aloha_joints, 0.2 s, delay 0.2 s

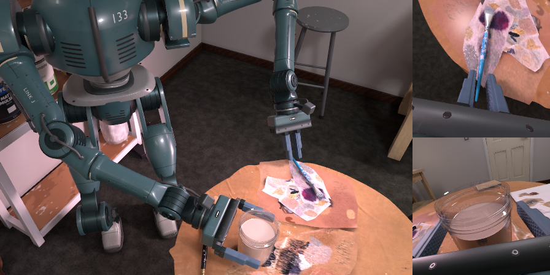R joints 55 -17 -77 36 -114 -9 -14, 606 264 69, 62 78 -9, 78 -62 0, 110. L joints 42 106 -83 121 -140 20 -125, 356 474 24, 60 1 -80, 3 -100 1, 17. Torso joints 299. Camera 963 26 746, -70 21 -68, 28 96 1
[0.739, 1.844, -1.441, 2.112, -2.446, 0.349, -2.177, 0.16, 0.968, -0.293, -1.347, 0.625, -1.982, -0.155, -0.244, 1.00, 0.299]

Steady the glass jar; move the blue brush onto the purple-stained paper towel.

[0.652, 1.978, -1.293, 2.194, -2.232, 0.338, -2.317, 0.26, 0.625, -0.233, -0.814, 1.024, -2.328, 0.175, -0.510, 1.00, 0.299]
